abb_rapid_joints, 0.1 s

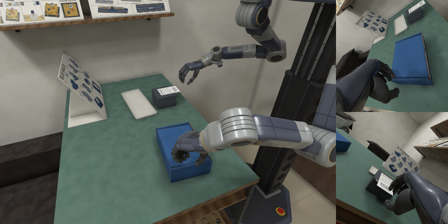R joints -9 -48 54 112 100 -40 -75, 281 -404 910, 47 -1 -88, 88 -2 47, 26, tips 15 26 124, 21 67 125, 4 68 125, -13 68 121, -28 70 109. L joints 25 35 -29 80 51 -89 -54, 527 137 931, 1 -3 -100, -41 91 -3, 26, tips 15 -26 124, 21 -67 125, 4 -68 125, -13 -68 121, -28 -70 109. Torso joints 644. Base. Camera 732 482 1387, -29 -77 -57, -93 37 -2
T_ROB_R: MoveAbsJ [-8.8,-48.4,53.7,111.7,100.2,-40.5,-74.8], vmax, fine, tool0;
T_ROB_R: g_MoveTo 25.9;
T_ROB_R: Set_thumb [15.2,26.5,124.2];
T_ROB_R: Set_index [20.9,67.0,125.2];
T_ROB_R: Set_middle [3.8,67.8,125.0];
T_ROB_R: Set_ring [-12.5,67.6,121.4];
T_ROB_R: Set_little [-28.0,70.4,108.7];
T_ROB_L: MoveAbsJ [25.4,35.2,-29.3,80.4,50.7,-89.4,-54.1], vmax, fine, tool0;
T_ROB_L: g_MoveTo 26.1;
T_ROB_L: Set_thumb [15.0,-26.2,124.0];
T_ROB_L: Set_index [20.9,-67.0,125.4];
T_ROB_L: Set_middle [4.3,-67.5,124.9];
T_ROB_L: Set_ring [-12.8,-67.6,121.4];
T_ROB_L: Set_little [-27.5,-69.8,109.1];
Set_torso [644.1];
Set_base [0.0,0.0,0.0];

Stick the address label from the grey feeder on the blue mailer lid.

T_ROB_R: MoveAbsJ [2.5,-38.9,49.9,99.3,116.4,-51.5,-100.3], vmax, fine, tool0;
T_ROB_R: g_MoveTo 25.6;
T_ROB_R: Set_thumb [15.1,26.9,124.3];
T_ROB_R: Set_little [-27.9,70.3,108.7];
T_ROB_L: MoveAbsJ [25.4,35.4,-29.3,80.3,50.8,-89.5,-54.1], vmax, fine, tool0;
T_ROB_L: g_MoveTo 26.7;
T_ROB_L: Set_thumb [15.0,-25.2,124.1];
T_ROB_L: Set_index [20.9,-67.2,125.4];
T_ROB_L: Set_little [-27.6,-70.3,109.1];
Set_base [-0.1,0.0,0.0];
